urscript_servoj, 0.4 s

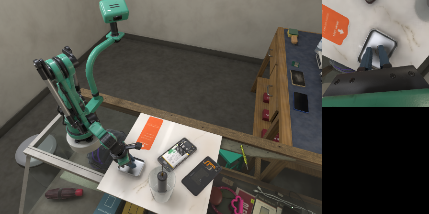R joints 23 16 165 16 81 -62, 237 -48 33, 25 18 -95, 61 -79 1, 14. Camera 462 -348 728, -24 64 -74, 94 35 0
servoj([0.3983, 0.2796, 2.8748, 0.2727, 1.4094, -1.0820])
rq_move(206)

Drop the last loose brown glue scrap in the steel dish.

servoj([0.4334, -0.1292, 2.3937, 0.2763, 1.4256, -1.1147])
rq_move(72)
